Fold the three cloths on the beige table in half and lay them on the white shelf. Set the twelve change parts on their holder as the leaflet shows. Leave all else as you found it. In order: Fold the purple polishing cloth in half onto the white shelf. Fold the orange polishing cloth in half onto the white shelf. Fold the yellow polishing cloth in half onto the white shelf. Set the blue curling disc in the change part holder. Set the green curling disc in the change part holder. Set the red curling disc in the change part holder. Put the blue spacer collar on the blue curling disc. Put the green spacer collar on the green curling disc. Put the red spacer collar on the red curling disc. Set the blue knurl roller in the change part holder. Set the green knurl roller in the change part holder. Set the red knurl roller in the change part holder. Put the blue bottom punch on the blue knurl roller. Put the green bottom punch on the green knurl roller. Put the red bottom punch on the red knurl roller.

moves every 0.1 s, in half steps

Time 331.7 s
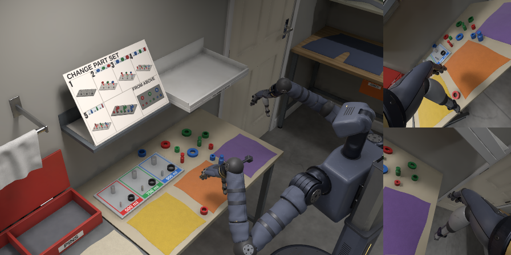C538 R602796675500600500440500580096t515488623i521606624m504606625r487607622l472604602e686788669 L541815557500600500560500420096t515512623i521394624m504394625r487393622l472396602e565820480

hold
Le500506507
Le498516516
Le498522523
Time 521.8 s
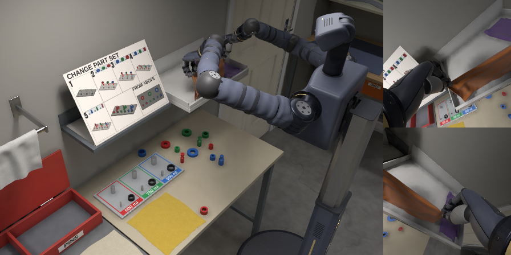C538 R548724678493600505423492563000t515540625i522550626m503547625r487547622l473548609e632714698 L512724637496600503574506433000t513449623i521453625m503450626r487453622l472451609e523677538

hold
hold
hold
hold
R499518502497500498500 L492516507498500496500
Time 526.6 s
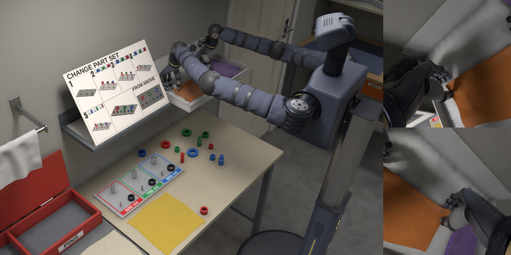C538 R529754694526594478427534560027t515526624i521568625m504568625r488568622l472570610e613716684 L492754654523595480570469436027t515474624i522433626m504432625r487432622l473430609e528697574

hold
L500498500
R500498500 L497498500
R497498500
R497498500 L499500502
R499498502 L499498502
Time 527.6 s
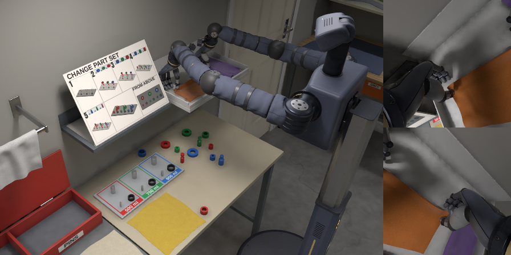C538 R527753695525595479427533560027t515526624i521568625m504568625r488568622l472570610e612715683 L491753655522596481570471435027t515474625i522433626m504432625r487432622l473430609e528697575

R499486502505500506500 L499484502505500506500
R500480500508500509500 L501478498507500510500e491476476
R504474498510500513500e523496522 L504472495512500514500
R510466493512500517500 L509466492514500515500
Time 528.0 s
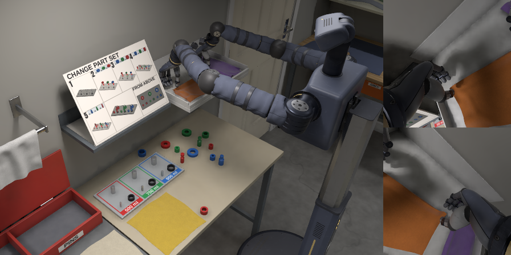C538 R527749695518597485425524561027t515526624i521568625m504568625r488568622l472570610e615715686 L490749656515598487572480434027t515474625i522433626m504432625r487432622l473430609e526693569

R513464490512500517500 L513464490514500515500
R509478492508500509500 L509476492508500509500
R502492497 L502492497
R499500502500500500500
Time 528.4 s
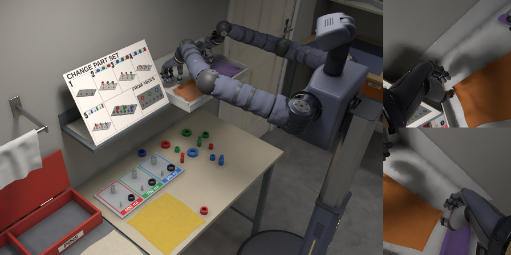C538 R529743694510599491423514563027t515526624i521568625m504568625r488568622l472570610e620715690 L492744654508599493573490433027t515474625i522433626m504432625r487432622l473430609e524689562

hold
hold
hold
hold
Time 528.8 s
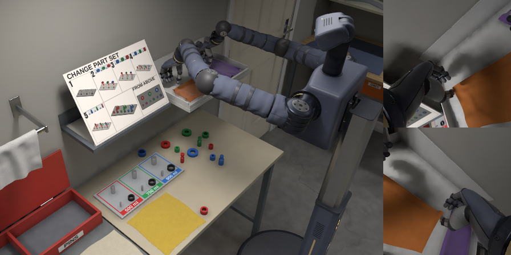C538 R528744694510599491423514563027t515526624i521568625m504568625r488568622l472570610e620715690 L491744655508599493573489433027t515474625i522433626m504432625r487432622l473430609e524689563

R501498496 L502498497
R500498497 L502498497
R500498500
hold
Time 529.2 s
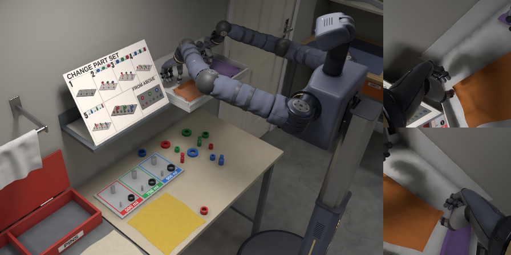C538 R528743694510599491423514563027t515526624i521568625m504568625r488568622l472570610e620715690 L492744654508599493573489433027t515474625i522433626m504432625r487432622l473430609e524689562

L502500501
hold
R505496496502500501500t500493500i500507500m500507500r500507500l500508500 L505496496500500503500t500506500i499494500m500494500r500493500l500494500
R514486488507496508500t500485500i500515500m500515500r500512500l500516500 L513486490505498506500t500514500i499485500m500486500r501488500l500485500
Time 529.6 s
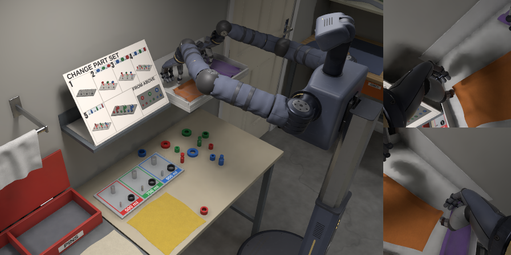C538 R529743694510599492423513563030t515524624i521569626m504570625r488570622l472572610e620715690 L492744654507599493573490433029t515475625i521431626m504431625r487431622l473428609e524689562

R527478478512492514500r500512500 L522476481510496513500t500514500i500486500m500486500r501488500l500487500
R537470470516490519500r500509500 L536470472514496515500r500491500l500492500
R544470468516488522500 L548470466514494518500
R546476469515486524500r500502500 L556476462514490521500
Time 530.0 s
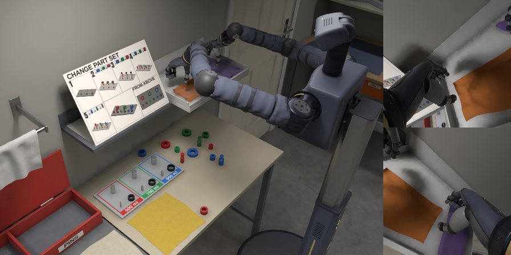C538 R535737689496600503418495557057t515511624i521583625m504583625r488583622l472585610e630718696 L499738649496600503576505435056t515489625i521418626m504417625r488417622l472415609e523683551

R546484475513484522500 L563482462513488522500e503472460
R547488480512482521500 L571486466512486521500e507472478
R548490483512480521500 L577488468512484521500e508476493
R547490488513482520500 L583490470510484520500e507480510
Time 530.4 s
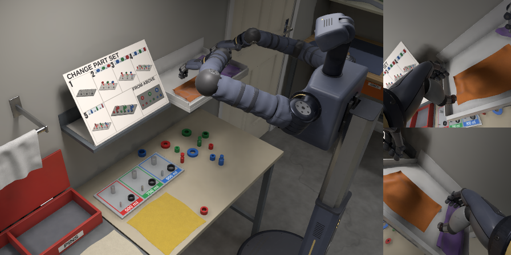C538 R545734684478597512414475544057t515511624i521583625m504583625r488583622l472585610e645723702 L513734641478597512580525445057t515489625i521417626m504417625r487417622l472415610e524678544

R547494490511484518500 L586492469510484520500e510482527
R545496494510484517500 L587496470510486517500e513482540
R540498497508486516500 L579498474508488516500e516486549
R530498500506490512500 L562500481505490514500e514490548
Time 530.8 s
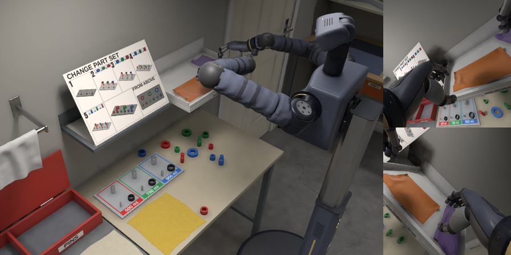C538 R554732683463592516414460532057t515511624i521583625m504583625r488583622l472585610e660725704 L531733635463591517580541456057t515489625i521417626m504417625r487417622l472415610e526674552

R518500499504492508500 L541502488502494507500e512494537
L518502496500496503500
hold
hold
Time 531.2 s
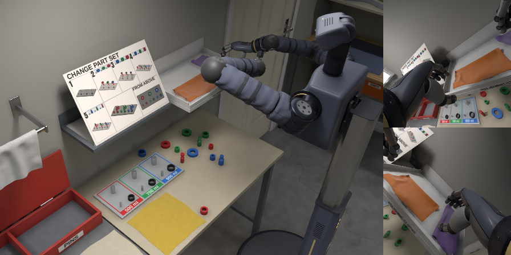C538 R557732683459590516414456528057t515511624i521583625m504583625r488583622l472585610e665726705 L537733634459590517580544460057t515489625i521417626m504417625r487417622l472415610e528673557

hold
hold
hold
R503502502 L502502501
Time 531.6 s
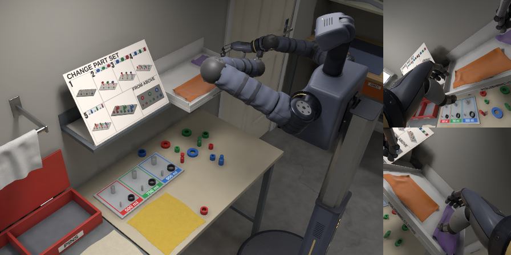C538 R557732682459590516414456528057t515511624i521583625m504583625r488583622l472585610e665726705 L536733633459590517580544460057t515489625i521417626m504417625r487417622l472415610e528673557

L500502503
hold
hold
hold
R500500500 B500500501
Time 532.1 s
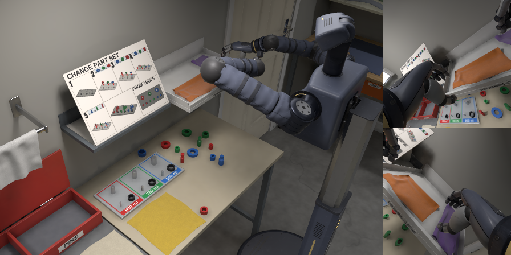C538 R557733683459590516414456528057t515511624i521583625m504583625r488583622l472585610e665726705 L536733634459590517580544460057t515489625i521417626m504417625r487417622l472415610e528674557

B500500508
B500500520
R497500498 L498500496 B500500533
B500500544
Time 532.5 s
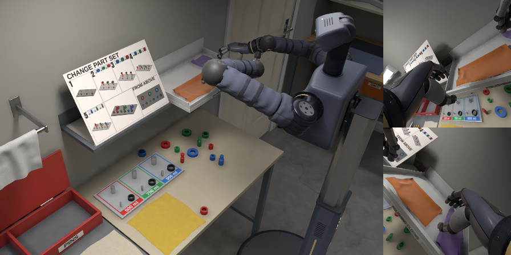C538 R551733678458590514413456523057t515511624i521583625m504583625r488583622l472585610e658726705 L533733628458590514582544464057t515489625i521417626m504417625r487417622l472415610e528674550

B500500553
R498498496 L498500496 B500500561
R500498497 B500500568
B500500572
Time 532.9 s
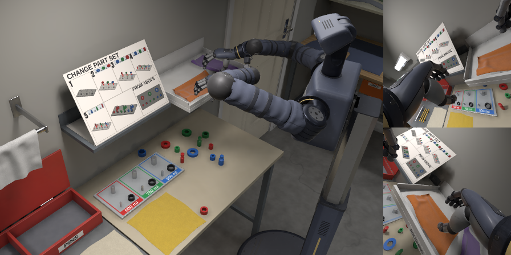C538 R532733657457590506410456507057t515511624i521583625m504583625r488583622l472585610e632726704 L524733605456590507587544480057t515489625i521417626m504417625r487417622l472415610e534674528

B500500575
L500500497 B500500576
B500500576
B500500573
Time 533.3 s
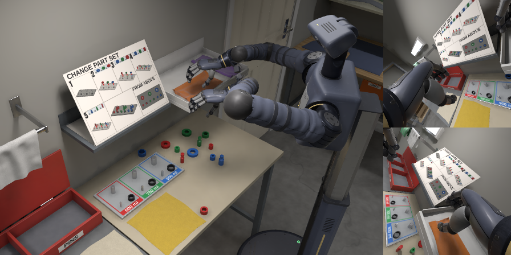C538 R515733628457590496411456486057t515511624i521583625m504583625r488583622l472585610e602726697 L519733575456590496590544500057t515489625i521417626m504417625r487417622l472415610e547674503

B500500568
B500500562
B500500554
B500500544
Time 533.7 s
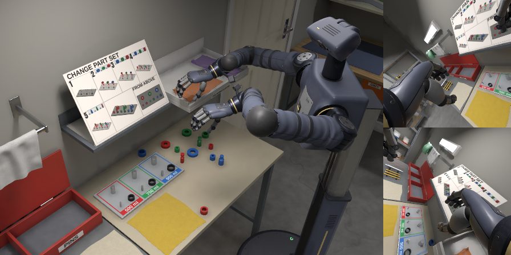C538 R507733604458590489415457471057t515511624i521583625m504583625r488583622l472585610e578726685 L520733552457590489588544516057t515489625i521417626m504417625r487417622l472415610e561674484

L500500503 B500500534
R502500504 B500500523
L501498506 B500500511
R501500506 L501498506
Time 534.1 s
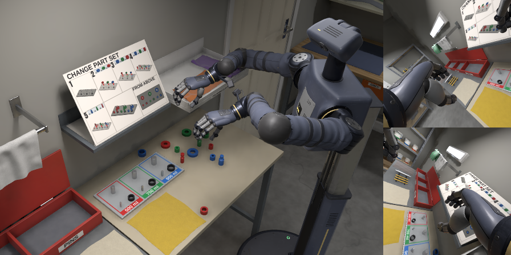C538 R505733590459590485418457463057t515511624i521583625m504583625r488583622l472585610e570726680 L523733540458590485586544524057t515489625i521417626m504417625r487417622l472415610e568674478

hold
hold
hold
hold
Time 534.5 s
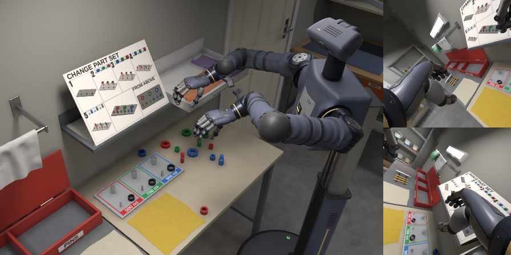C538 R504733591459590485418456463057t515511624i521583625m504583625r488583622l472585610e570726680 L523733541458590485586544524057t515489625i521417626m504417625r487417622l472415610e568674478

R491512486502496497500 L498512489502496497500
R480526470506490492500 L494526481506490492500
R470540457508486489500 L490540473508486489500
R461548448510484487500 L488548466508484486500
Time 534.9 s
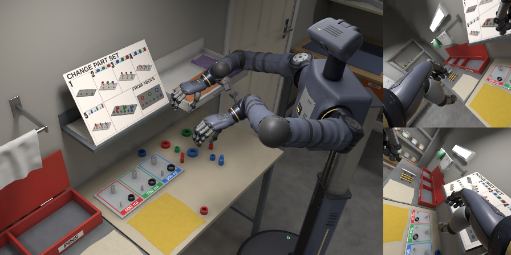C538 R501738586465593486418462456057t515511624i521583625m504583625r488583622l472585610e566727675 L522738538464592486587539531057t515489625i521417626m504417625r487417622l472415610e567677476

R459550444510482487500 L486550462508482486500
R461548446508482486500 L488550463511482486500e502528481
R464548448508482486500 L490550463511482486500e504522481
R464548448510482487500 L492548464510484487500
